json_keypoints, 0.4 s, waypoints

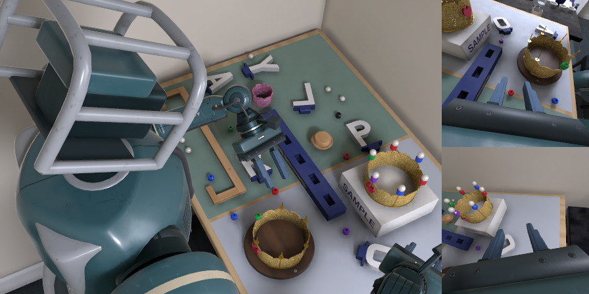R 559 -219 140, 73 35 -59, 43 -91 -1, 47. L 414 112 66, 12 -75 -65, -99 -15 -1, 34. Base. Camera -2 -488 1145, 25 55 -80, 90 -43 -1
{"right": {"points": [471.6, -260.5, 211.2, 544.5, -188.8, 140.2, 572.9, -249.1, 139.6]}, "left": {"points": [399.0, 201.5, 144.4, 387.3, 107.7, 65.9, 440.2, 115.8, 66.5]}, "base": [0.0, 0.0, 0.000]}

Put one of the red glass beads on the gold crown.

{"right": {"points": [471.4, -260.6, 211.3, 544.4, -188.8, 140.4, 572.7, -249.1, 139.8]}, "left": {"points": [400.2, 202.9, 94.9, 389.2, 109.3, 16.0, 442.1, 117.7, 16.8]}}
